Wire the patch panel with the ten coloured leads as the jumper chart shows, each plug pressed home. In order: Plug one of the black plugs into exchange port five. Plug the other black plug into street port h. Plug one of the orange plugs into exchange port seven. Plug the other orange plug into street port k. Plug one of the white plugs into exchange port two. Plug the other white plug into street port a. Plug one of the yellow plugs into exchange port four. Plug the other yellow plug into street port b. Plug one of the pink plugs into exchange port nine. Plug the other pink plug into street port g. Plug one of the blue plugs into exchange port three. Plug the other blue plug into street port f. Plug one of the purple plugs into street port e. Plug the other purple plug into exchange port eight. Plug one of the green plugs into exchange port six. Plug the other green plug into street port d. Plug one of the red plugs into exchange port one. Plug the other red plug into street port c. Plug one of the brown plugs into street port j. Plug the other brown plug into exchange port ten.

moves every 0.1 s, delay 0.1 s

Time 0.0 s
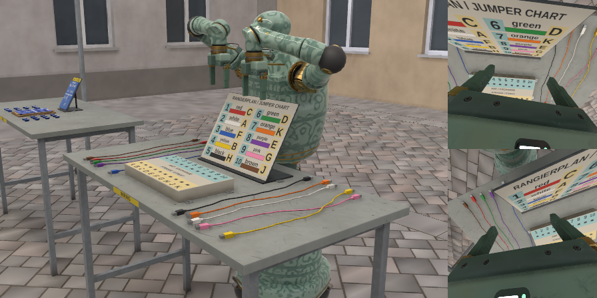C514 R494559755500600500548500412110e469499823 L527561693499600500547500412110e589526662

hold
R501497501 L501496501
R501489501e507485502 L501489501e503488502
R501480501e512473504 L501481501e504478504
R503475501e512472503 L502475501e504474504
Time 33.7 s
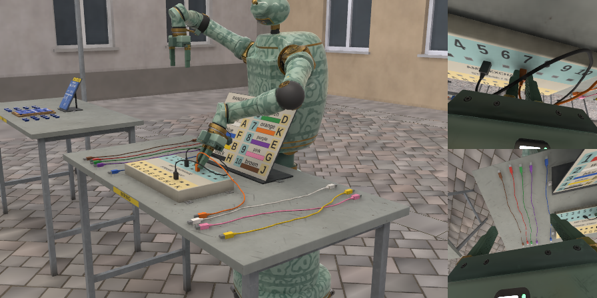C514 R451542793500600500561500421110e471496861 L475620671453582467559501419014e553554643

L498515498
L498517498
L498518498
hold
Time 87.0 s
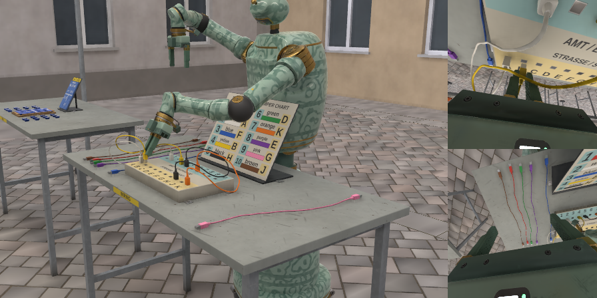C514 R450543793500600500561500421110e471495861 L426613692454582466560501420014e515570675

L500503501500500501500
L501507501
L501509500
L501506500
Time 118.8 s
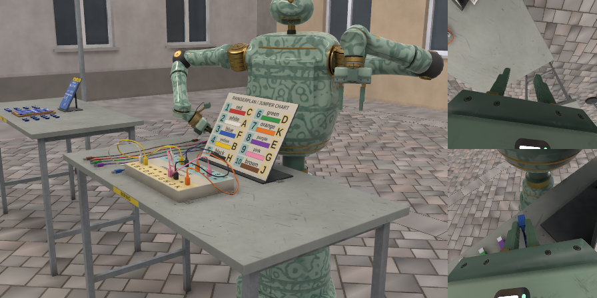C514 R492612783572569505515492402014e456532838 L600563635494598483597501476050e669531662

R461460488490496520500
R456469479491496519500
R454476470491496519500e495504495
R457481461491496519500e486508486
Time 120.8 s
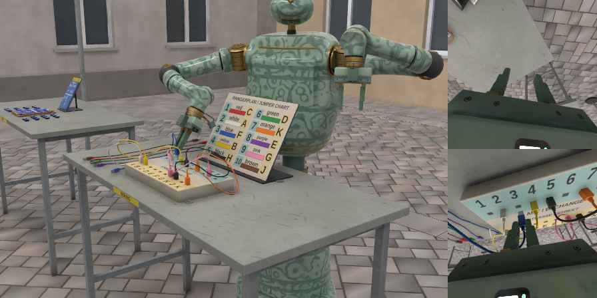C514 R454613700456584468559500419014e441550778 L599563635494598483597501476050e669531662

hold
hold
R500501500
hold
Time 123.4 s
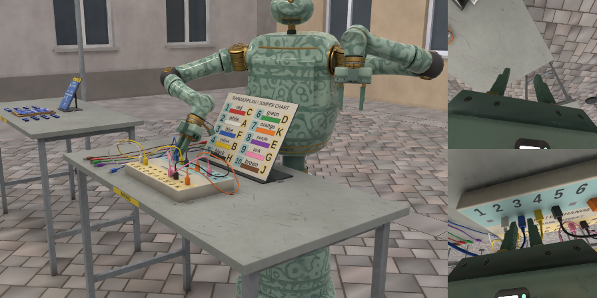C514 R454620701453581466560501420022e442554778 L599563635494598483597501476050e669531662

hold
hold
R500500501500500500478
hold
hold
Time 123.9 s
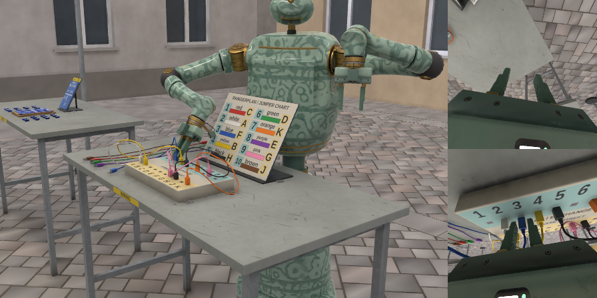C514 R454620701452581466560501420014e443554778 L599563635494598483597501476050e669531662

R501500500
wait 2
R500504499500500499500
R499509499501500498500
R498513499502500497500e501500496
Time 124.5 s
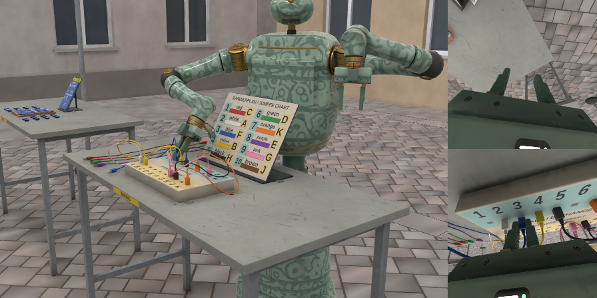C514 R454620701453581466559501420014e443554778 L600563635494598483597501476050e669531662

R498515499502500497500
R498513499
hold
hold
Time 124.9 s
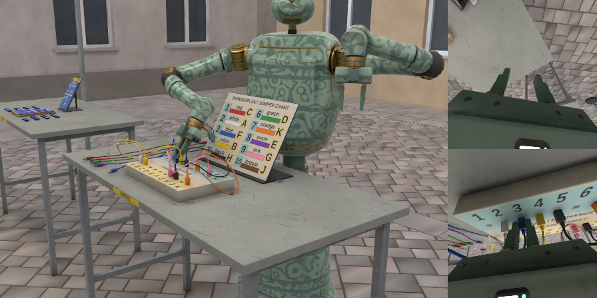C514 R454622701453582467559501420014e443554777 L600563635494598483597502476050e669531662

hold
R500507500
R501501501502500498513
R501500501
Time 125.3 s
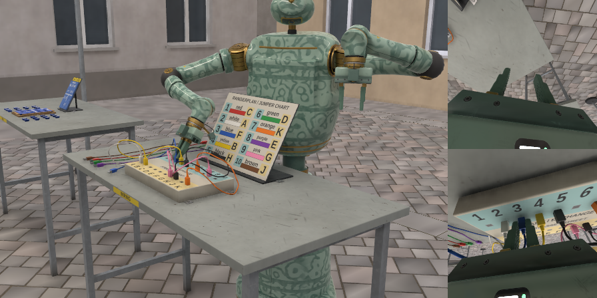C514 R454622701454583468559502420015e443554777 L599563635495598483597501476050e669531662

R501500501
hold
R501495502
R507476506499501498500
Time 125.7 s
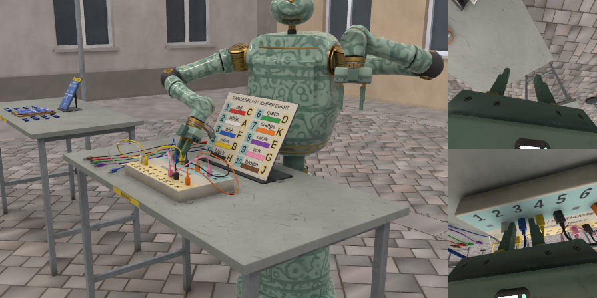C514 R454621701455583468559502420027e443553777 L600563635494598483597501476050e669531662

R513456511498504496500
R509455511496512489500
R501463507493519482500
R492470503492523479500
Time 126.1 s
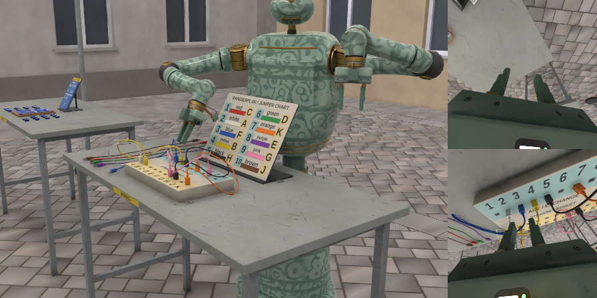C514 R457602705466589469540484410027e440545783 L600563635494598483597501476050e669531662

R484473501492525480500
R476479501492525481500
R471486500492525482500
R465492499492527482500
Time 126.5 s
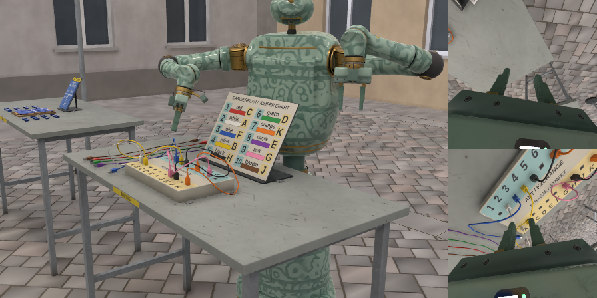C514 R448594705479593469501469405027e439540791 L600563635494598483597501476050e669531662

R461498499491527483500
R459501499491527485500
R459501499491527486503e500497508
R458500498490527486500
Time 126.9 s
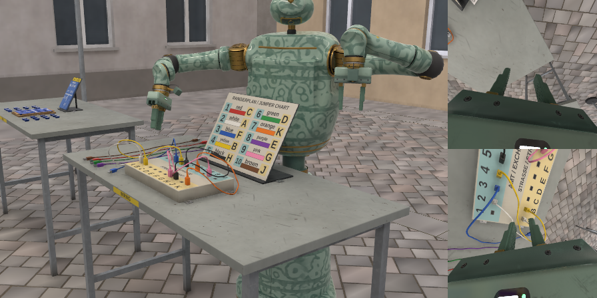C514 R427594704489592463449463423030e439539796 L600563635494598483597501476050e669531662

R457500497489527487500
R457501498488528488500
R457501498487527488500
R458502497486527488500
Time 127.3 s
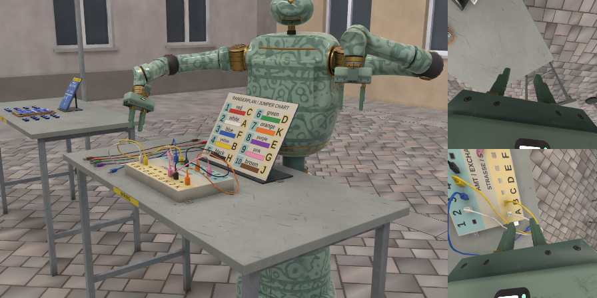C514 R410594703489587453419465454030e439541797 L599563635494598483597501476050e669532662

R462505496485526489500
R467511496483526489500
R474516495482525489500
R481522494481524489500
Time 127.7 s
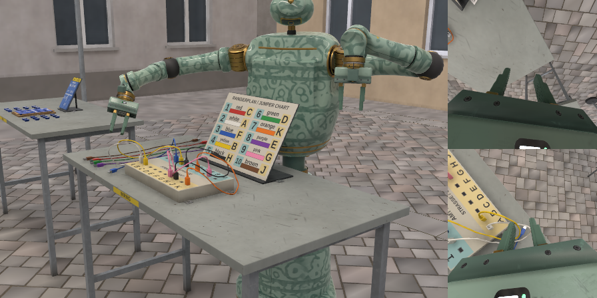C514 R394600701481574436403477503030e440545797 L599563635494598483597501476050e669532662

R487528494479522489500
R493535496477521490500
R499541500478519491500
R504547509486511494500
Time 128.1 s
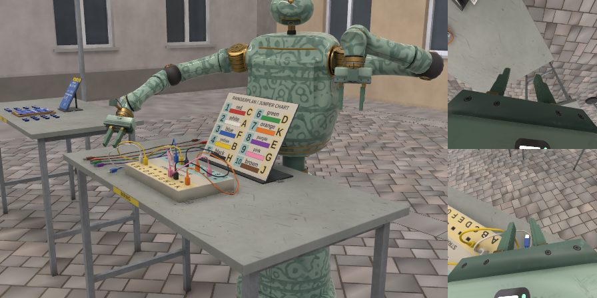C514 R391613700470558424406497534030e442554799 L599563635494598483597501476050e669532662

R508548514494504498500
R506533512
R503513505
R501502501
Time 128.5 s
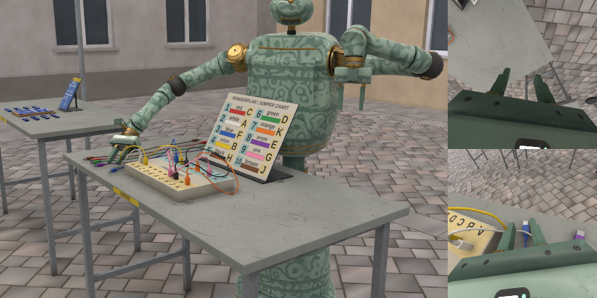C514 R393627704468554422407500538030e446564800 L599563635494598483597501476050e669532662

R501501500
hold
hold
R499479496
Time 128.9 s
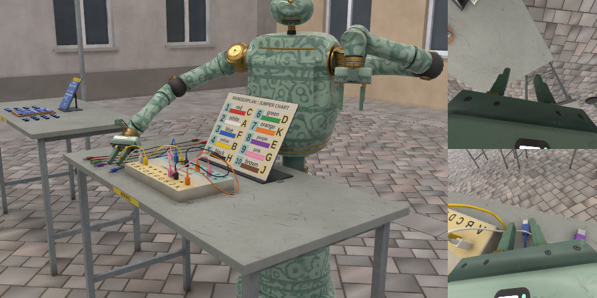C514 R393627704469554422407500538030e446564800 L599563635494598483597501476050e669532662

R498462493
R498464496
R499473496e494477501
R499476495e492472496
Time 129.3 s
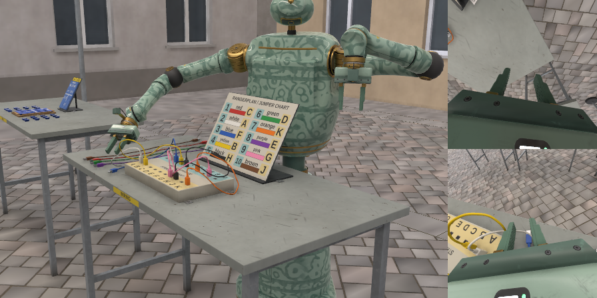C514 R392613702468554422407500538030e442552801 L600563635494598483597501476050e669532662

R499477495e491467492
R496478490e494476489
R493480483501500500500e496490485
R493495482e499505484
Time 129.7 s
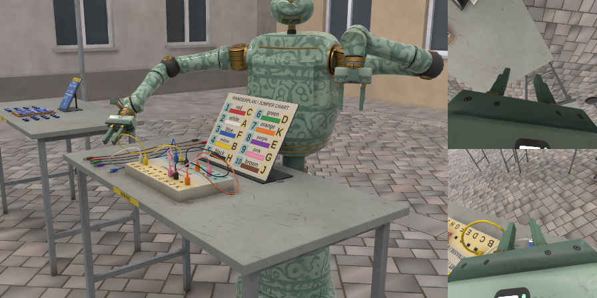C514 R390604697469554422407500538030e440542796 L600563635495598483597501476050e669531662

R494513487e501517484
R498527495e504524490
R501533504e506528497
R505532513
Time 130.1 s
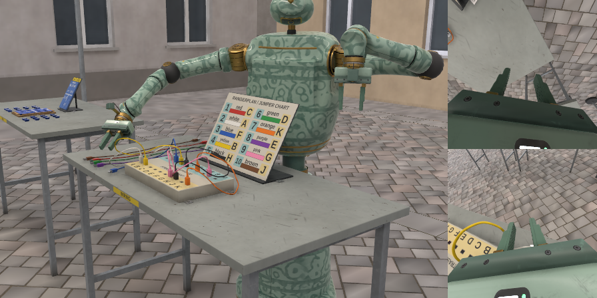C514 R389614694469555422407500537030e441551791 L599563635494598483597501476050e669531662

R507529519
R508526522
R509525522
R506516514
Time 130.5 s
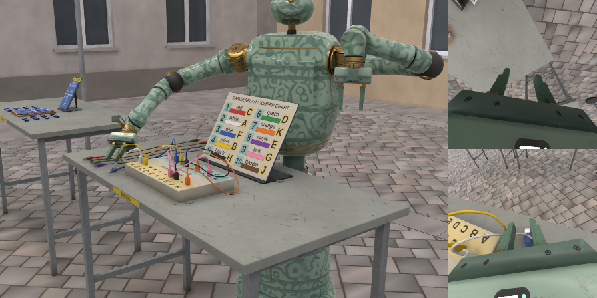C514 R393626703469555422407500537030e445560798 L599563635494598483597501476050e669531662

R502505505
hold
hold
hold
R500507501
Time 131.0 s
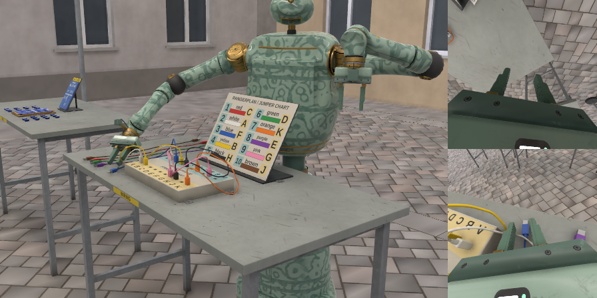C514 R393627704469555422407500537030e445562799 L599563635494598483597501476050e669531662

R500514502
R501516501
R500513501
R500508501500501500500
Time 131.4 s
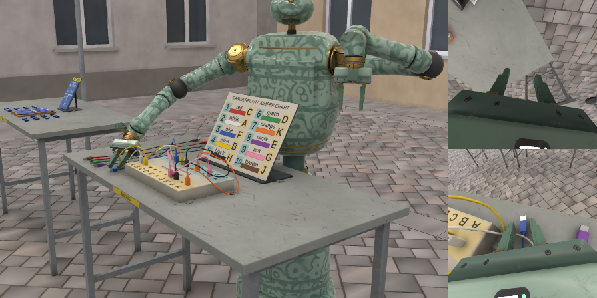C514 R393633704469555422407500537030e448569798 L599563635494598483597501476050e669531662

R500504500500501500470
hold
hold
hold
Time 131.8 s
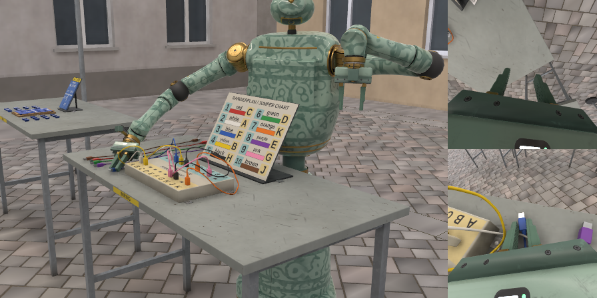C514 R393634705468554422408500538014e449569798 L600563635494598483597501476050e669531662

R501498499500499500500
R507478494501495504500
R513456490502490508500
R517448491503484513500
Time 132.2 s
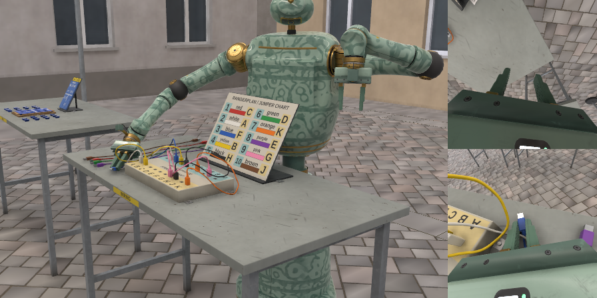C514 R395628703470554421406495533014e445560800 L599563635495598483597501476050e669531662

R519447490504479518500
R518449489504478522500
R518451488505479523500
R520455487506480524500
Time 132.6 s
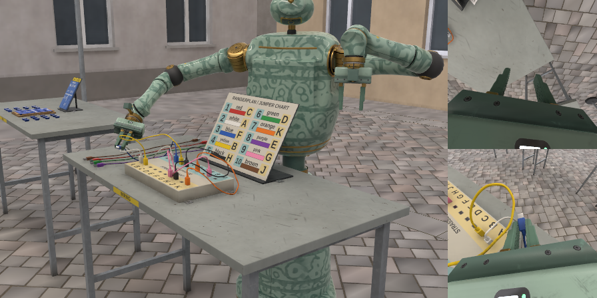C514 R402605698479551417406467503014e442549805 L599563635495598483597501476050e669531662

R522463486507481524500
R526472482508482524500
R529481480509483524500
R532488477510483524500
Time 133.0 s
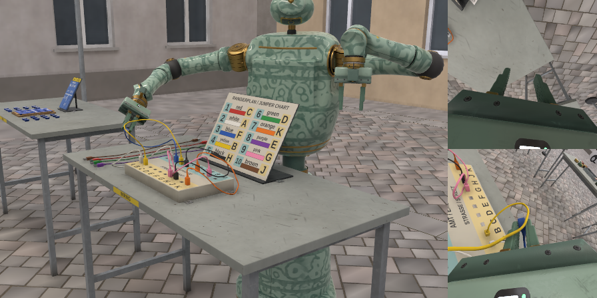C514 R413591691484554418428437473014e441545803 L599563635495598483597501476050e669531662

R534495476511484524500e496499479
R534498476512485524500
R534499476513485523500
R533500477514485522500
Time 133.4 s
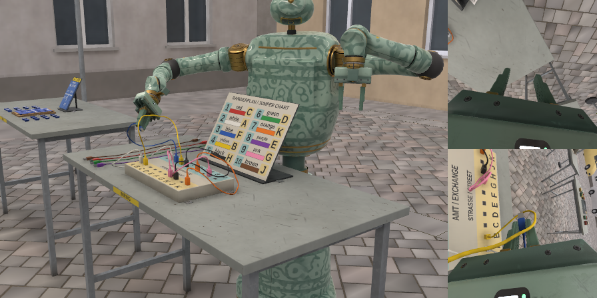C514 R429588679481563424469423444014e440545793 L599563635495598483597501476050e669531662

R533500477515484523500
R531501479517485522500
R529503481518485521500e503490458
R525506483518485520500
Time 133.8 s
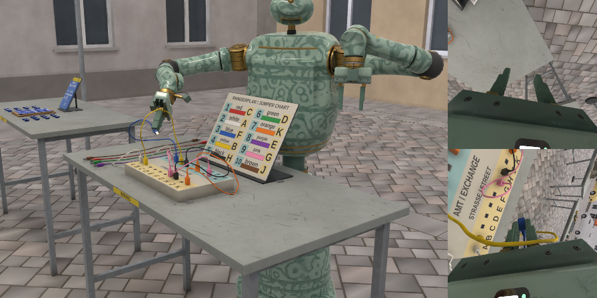C514 R442589671476572435506434425014e441543775 L599563635495598483597501476050e669531662

R519510486519486519500
R514515489520486519500
R510519492521486518500
R506523495522486517500
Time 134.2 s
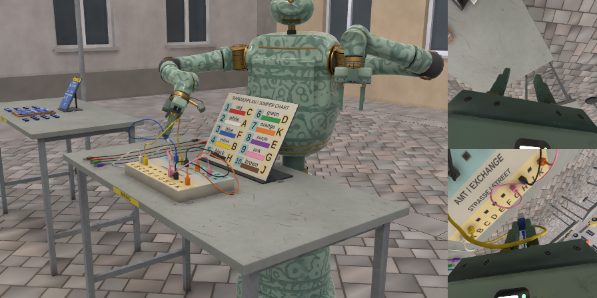C514 R449594665466580451540465415014e446541758 L599563635495598483597501476050e669531662

R501528497521487515500
R497539497515491510500
R495547497509495506500
R496532499
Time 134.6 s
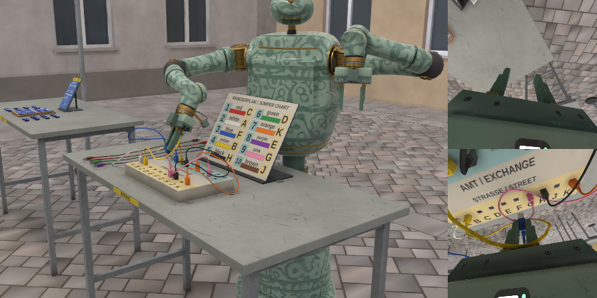C514 R449609663457584467558498419014e452546747 L600563635494598483597501476050e669531662

R499513500
R501502501500500500500
R501500501
hold
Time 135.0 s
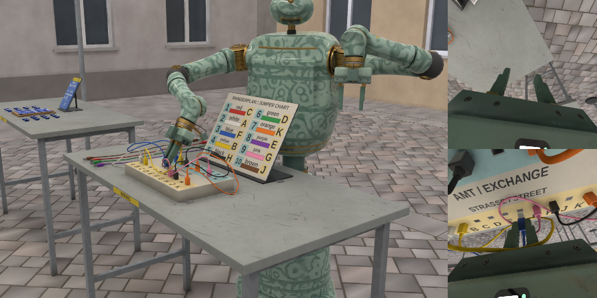C514 R449615663456584468559501419014e453548747 L600563635494598483597501476050e669531662

hold
hold
hold
hold
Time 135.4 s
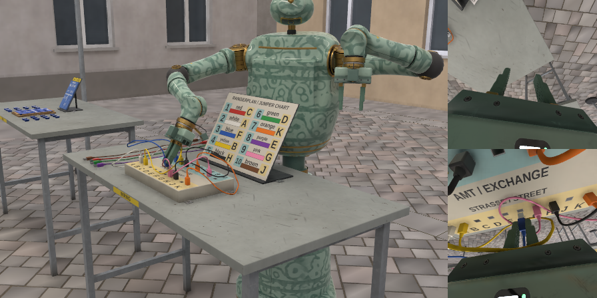C514 R449615663456584468559500419014e453548747 L599563635494598483597501476050e669531662

hold
hold
hold
R499504500497496503500e498500504
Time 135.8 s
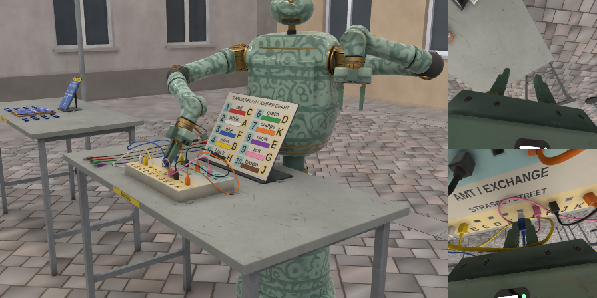C514 R449615663456584468559500419014e453548747 L599563635494598483597501476050e669531662

R497508499495493506500
R498507500496495504500
R500505500
R501507500
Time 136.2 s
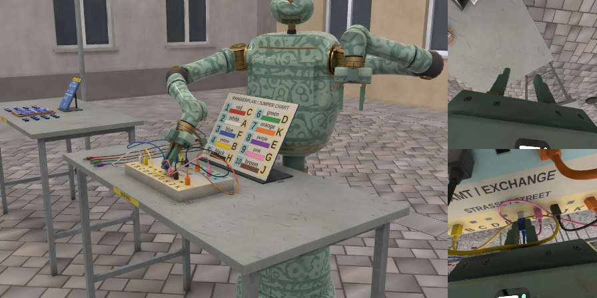C514 R448618662454580461564500423014e452550749 L599563635494598483597501476050e669531662

R500509501
R500507501
hold
R500508501
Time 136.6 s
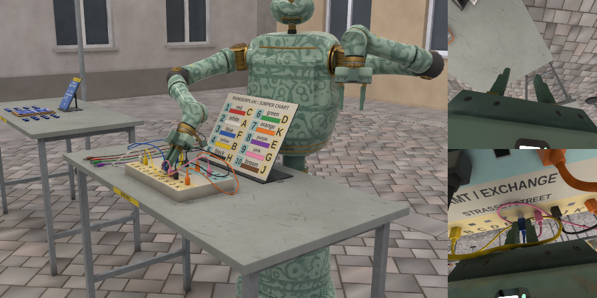C514 R448619662453579460564500423014e453551748 L600563635494598483597502476050e669531662

hold
R500507501
R500502501
R500497500
R504495496
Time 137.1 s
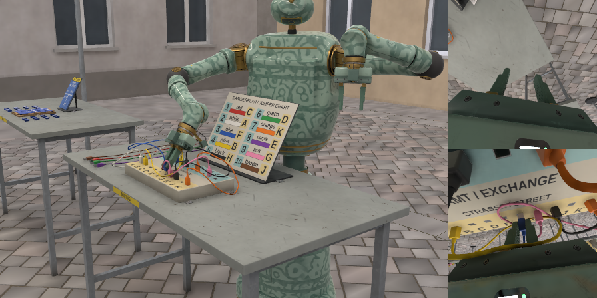C514 R448619662454580461564500423014e452550748 L599563635495598483597501476050e669531662

R507495492
R505499493
R502502498
R498502504500499500500
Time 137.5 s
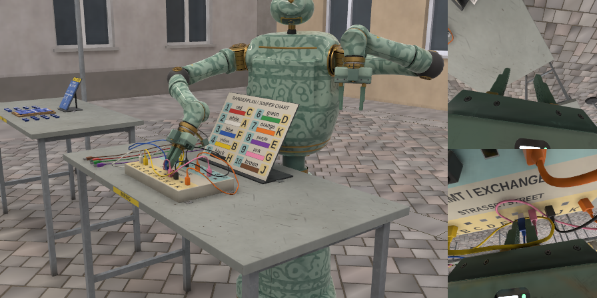C514 R450618660454580461564500423014e454551746 L600563635494598483597501476050e669531662

R495501507
R494501509
R494499508
R497499504
